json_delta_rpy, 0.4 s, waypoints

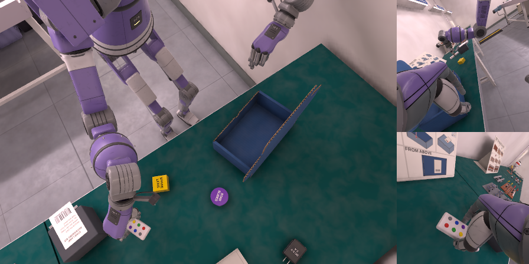R 489 -478 68, 0 1 -100, 21 -98 -1, 21, tips 15 21 124, 15 70 125, 7 44 64, -10 42 56. L 435 162 125, 0 -26 -97, -1 97 -26, 10, tips 15 -29 124, 15 -65 125, 7 -43 74, -10 -40 66. Base. Camera 709 -309 830, -33 21 -92, 73 68 -10

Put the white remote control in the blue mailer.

{"right": {"position": {"x": 12.6, "y": 91.6, "z": 44.2}, "rotation": {"roll": -0.2, "pitch": 0.2, "yaw": 13.9}, "grip": 0.07, "thumb": {"thumb_x": 1.1, "thumb_y": 16.6, "thumb_z": -3.8}, "index": {"index_x": 2.2, "index_y": -16.5, "index_z": -4.5}, "middle": {"middle_x": 0.0, "middle_y": 1.0, "middle_z": -0.8}, "ring": {"ring_x": 0.0, "ring_y": 0.5, "ring_z": 0.0}}, "left": {"position": {"x": 0.0, "y": 0.2, "z": -0.1}, "grip": 0.11, "thumb": {"thumb_x": 0.1, "thumb_y": 0.2, "thumb_z": 0.0}, "index": {"index_x": -0.2, "index_y": 0.8, "index_z": 0.1}, "middle": {"middle_x": -0.1, "middle_y": -0.8, "middle_z": -0.7}, "ring": {"ring_x": 0.0, "ring_y": 0.0, "ring_z": -0.6}}, "base": {"forward": 0.3, "left": 0.1, "turn_left": 0.0}}
